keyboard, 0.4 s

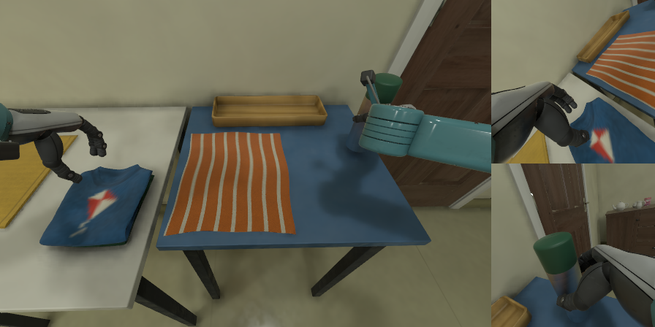R 305 304 424, -7 61 79, 99 -3 11, 52, tips 14 13 124, 21 80 125, 3 80 125. L -295 290 262, 0 100 0, -15 0 -99, 49, tips 15 -15 124, 21 -79 125, 4 -79 125. Base. Head 1 48. Camera 423, 0 74 67, 100 0 0

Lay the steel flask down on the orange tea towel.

R> a37 r10 s14 k8 q8 l8 x15
